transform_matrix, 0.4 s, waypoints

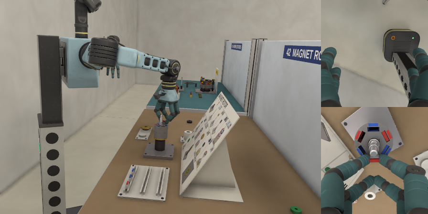R 326 -432 988, 0 0 -100, -49 87 0, 10, tips 19 -13 131, 19 13 131, -19 5 128, -19 -6 128. L 310 350 1076, 0 0 -100, 0 -100 0, 112, tips 19 66 131, 19 -66 131, -19 -66 131, -19 66 131. Base. Camera -195 -1451 1314, 42 88 -23, 91 -42 5
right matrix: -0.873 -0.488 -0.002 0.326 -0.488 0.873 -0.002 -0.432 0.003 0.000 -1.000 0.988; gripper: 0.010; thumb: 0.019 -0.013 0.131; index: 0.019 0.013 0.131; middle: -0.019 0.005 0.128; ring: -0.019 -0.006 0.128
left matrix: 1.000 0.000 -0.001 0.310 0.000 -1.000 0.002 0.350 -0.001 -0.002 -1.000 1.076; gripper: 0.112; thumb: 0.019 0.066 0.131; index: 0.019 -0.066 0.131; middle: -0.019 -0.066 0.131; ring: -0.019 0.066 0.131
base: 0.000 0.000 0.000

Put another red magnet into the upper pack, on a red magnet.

right matrix: -0.873 -0.488 -0.001 0.326 -0.488 0.873 -0.001 -0.431 0.002 -0.001 -1.000 0.988; gripper: 0.012; thumb: 0.019 -0.015 0.131; index: 0.019 0.015 0.131; middle: -0.019 0.007 0.128; ring: -0.019 -0.008 0.128
left matrix: 1.000 0.000 -0.001 0.310 0.000 -1.000 0.001 0.350 -0.001 -0.001 -1.000 1.076
